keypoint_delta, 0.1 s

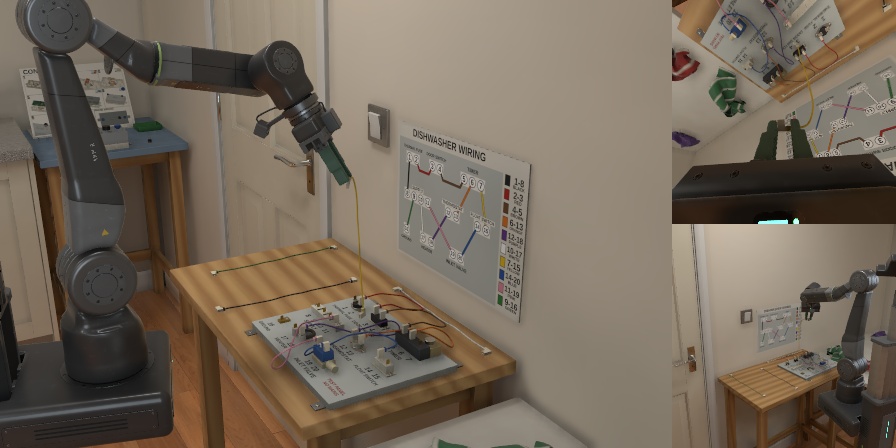R 7 386 1337, 51 86 -8, 16 0 99, 17. Base. Camera 723, 0 34 94, 100 1 0

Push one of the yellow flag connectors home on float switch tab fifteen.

R500500500503500517497500483 B500500500
